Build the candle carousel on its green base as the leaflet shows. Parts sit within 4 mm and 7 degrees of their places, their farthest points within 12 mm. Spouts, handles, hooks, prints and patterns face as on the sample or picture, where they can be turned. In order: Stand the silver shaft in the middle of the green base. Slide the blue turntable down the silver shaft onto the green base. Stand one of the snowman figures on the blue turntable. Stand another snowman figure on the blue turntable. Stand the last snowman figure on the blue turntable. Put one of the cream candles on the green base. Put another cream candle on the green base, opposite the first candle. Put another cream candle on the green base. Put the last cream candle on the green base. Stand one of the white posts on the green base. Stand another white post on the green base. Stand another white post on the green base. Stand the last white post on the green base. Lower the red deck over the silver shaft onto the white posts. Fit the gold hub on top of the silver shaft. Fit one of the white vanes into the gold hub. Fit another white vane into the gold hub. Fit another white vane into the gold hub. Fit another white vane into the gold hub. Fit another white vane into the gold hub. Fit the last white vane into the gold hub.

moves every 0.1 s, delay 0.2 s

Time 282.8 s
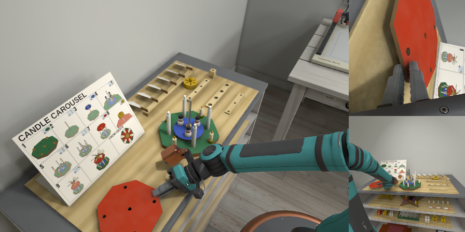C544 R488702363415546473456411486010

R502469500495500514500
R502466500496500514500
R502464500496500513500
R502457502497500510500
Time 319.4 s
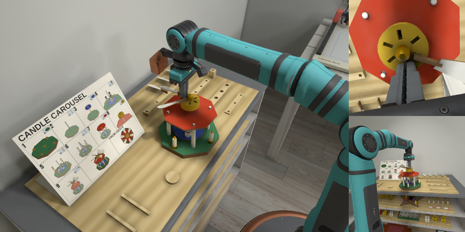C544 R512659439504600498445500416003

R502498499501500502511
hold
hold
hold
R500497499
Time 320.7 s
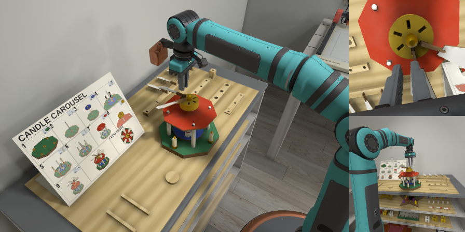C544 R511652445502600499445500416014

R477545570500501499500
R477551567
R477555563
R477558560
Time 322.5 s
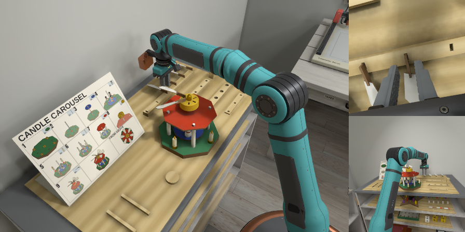C544 R493694498503600498445500417024

R501515498
R501518498
R500515499
R500509499
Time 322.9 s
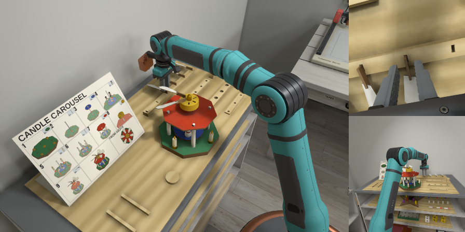C544 R493697497503600497445500417024

hold
R500500499500500500476
hold
hold
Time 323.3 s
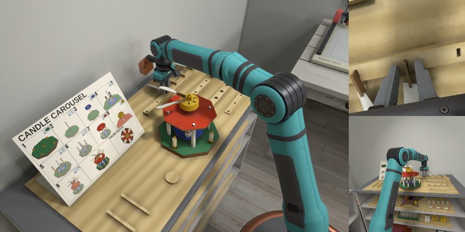C544 R493701497503600497445500417024

hold
R500497499
R500491499
R501481498
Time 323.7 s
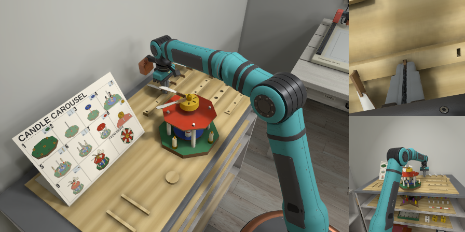C544 R493701497503600497445499417003

R501465496500503501500
R503450491499506502500
R507439479497514504500
R512436466495523507500
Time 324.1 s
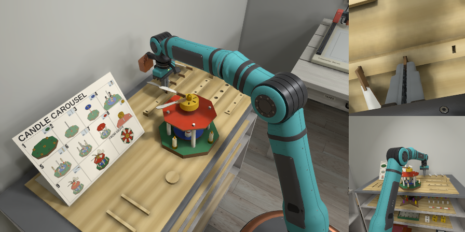C544 R493696497503600497444499417003

R517440454494529509500
R521445446494533510500
R524451441494533511500
R526455438495533511500
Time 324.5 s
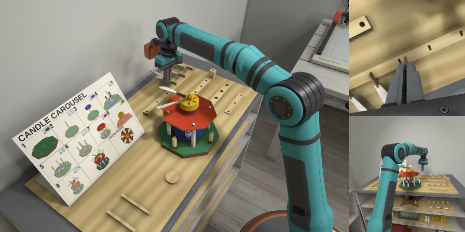C544 R497677487494600493426491433003

R528458436496532511500
R530460435497531511500
R532462435498530511500
R533464436499529511500
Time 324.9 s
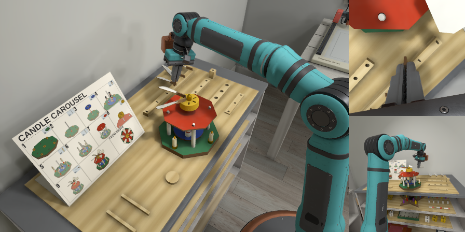C544 R505663468480598492409478464003

R531471442500526510500
R527480450501521508500
R518493466501514505500
R510504480500508503500
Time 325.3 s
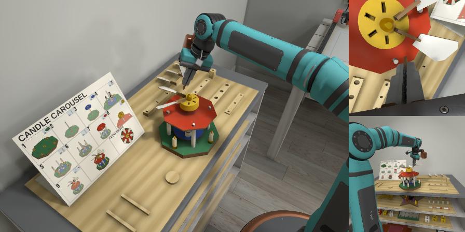C544 R515652449467594500406467494003

R505507491500504501500
hold
hold
hold
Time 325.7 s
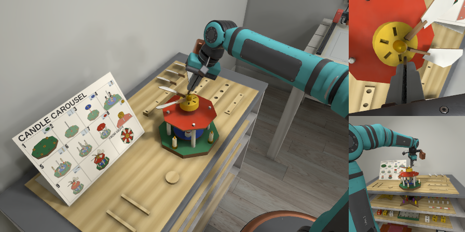C544 R518653442464593504407464503003

hold
R500499499
R501500499499501499500
R503501498498504497500
R504502497498506496500
R504502498
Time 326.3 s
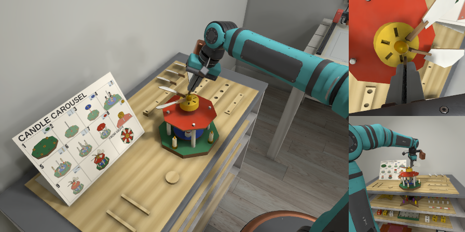C544 R518653442464593504407464503003

R504502498
R504501499
R504501499500500499500
R504500499501500498500
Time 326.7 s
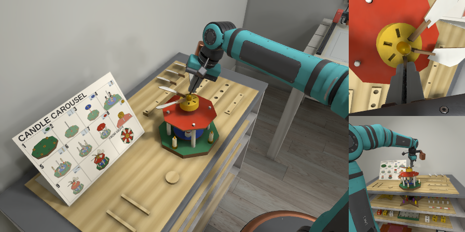C544 R519654442467594504406467509003

R503500499502500494500
R502499499503501488500
R500499499503502483500
R499499499503503481500
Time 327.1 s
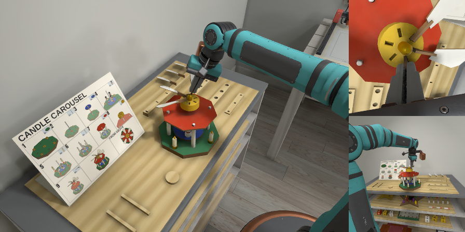C544 R520655442469595504405469509003

R498499499503504481500
R498499499503504481500
R498500498501503483500
R497501498497503486500
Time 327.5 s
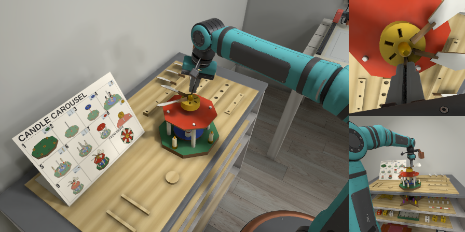C544 R520654442487599508402486511003

R498501498493502491500
R498502499489502496500
R500503499489499500500
R501504500492496502500
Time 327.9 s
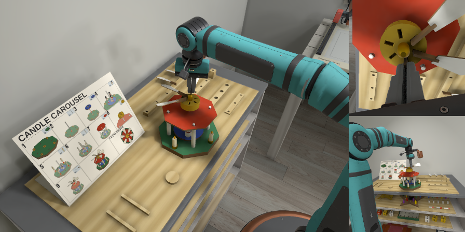C544 R519655441504600507401503514003

R502506500496494503500
R502508499498494503500
R501509499498495503500
R501510499498496502500
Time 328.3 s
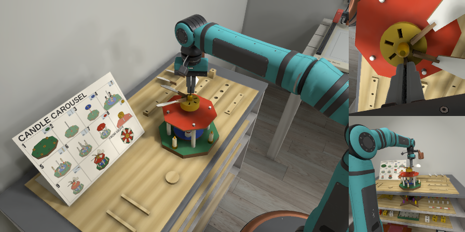C544 R519655441503600497401503512003

R501510500498497502500
R501509499499497501500
hold
hold
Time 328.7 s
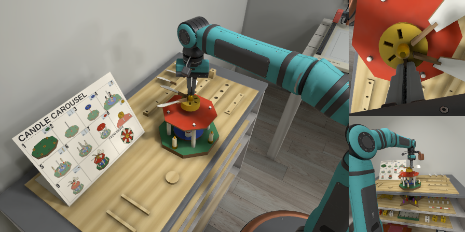C544 R519658442500600495400501507003

hold
R501502499500500500500
R501500499501500500500
R501499499502500500511
R501498498
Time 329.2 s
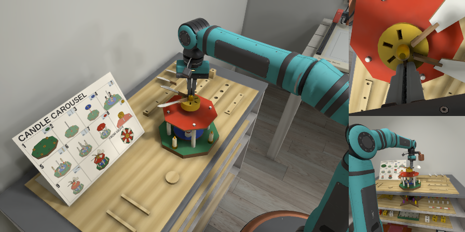C544 R519659442500600495400500505003

hold
hold
R500497499
R500490499
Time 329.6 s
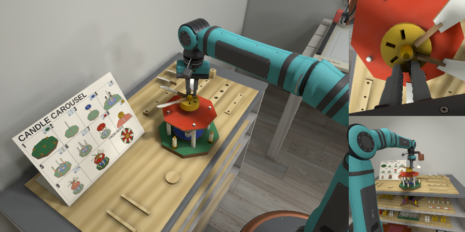C544 R519659441500600496400500505014

R500480502501499500500
R498471513501494500500
R495468528500488500500
R490476549500480500500
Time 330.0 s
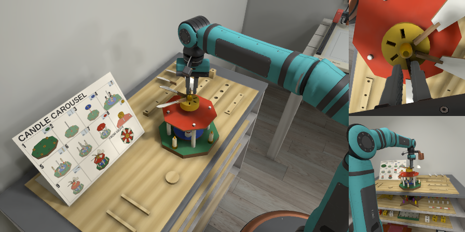C544 R519655442500600497400500505014

R486487566499474500500
R484501577500470500500
R482514581500468500500
R482525580500467500500
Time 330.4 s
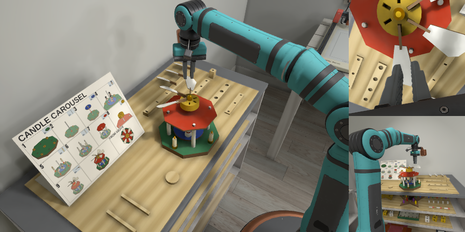C544 R516648457500600496401500484014

R482534578500468500510
R483542574500469500500
R484549571500470500500
R486555566501471500500
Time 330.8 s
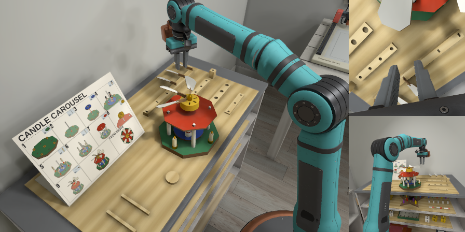C544 R510656482502600496413500450024

R487561561501473500500
R490566552501477500500
R493568543500481500500
R496559529500487500500
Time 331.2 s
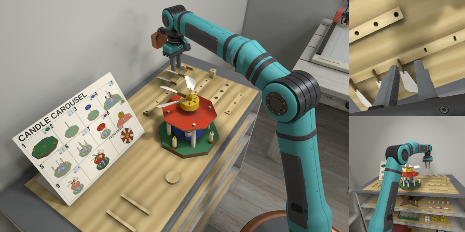C544 R505674503503600497433500426024

R498545516
R500525506501497500500
R501511501
hold
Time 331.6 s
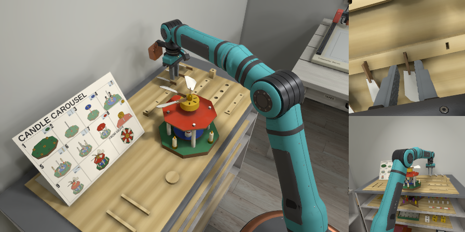C544 R504692513504600497444500417024

R500500499
hold
hold
hold
